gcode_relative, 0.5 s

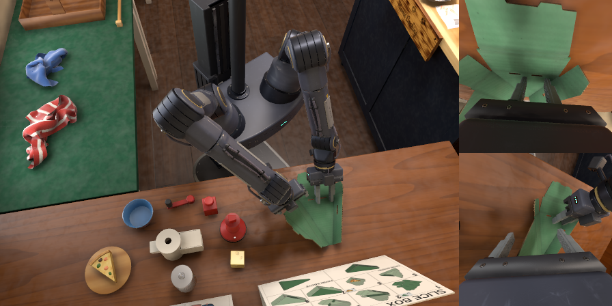R 448 -156 108, 6 39 -92, 15 91 40, 91. L 488 -24 18, 52 -28 -81, 48 88 0, 36. Base. Camera 669 -533 1116, -42 28 -86, 60 80 -3

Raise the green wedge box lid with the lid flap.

T1 G91 G1 X83.2 Y-4.2 Z2.3 A-0.5 B-0.2 C-0.4 S69.8
T2 G91 G1 X0.4 Y-0.2 Z-0.3 A0.0 B0.0 C0.0 S35.6
